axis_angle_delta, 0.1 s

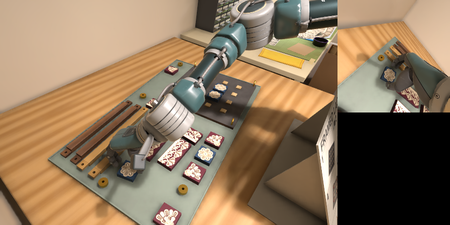R 601 118 47, 0 0 -100, 100 -4 0, 52, tips 15 14 125, 24 80 126, 7 80 125, -10 40 66, -21 39 60. Base. Camera 407 396 522, 23 -71 -66, -94 -34 3

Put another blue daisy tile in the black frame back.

position: 0.1 -0.1 -1.4; rotation: 0.41 -0.49 0.77 0.1; thumb: 0.0 0.0 0.0; index: 0.0 0.0 0.0; middle: 0.0 -0.1 0.0; ring: 0.0 0.0 0.0; little: 0.0 0.0 0.0
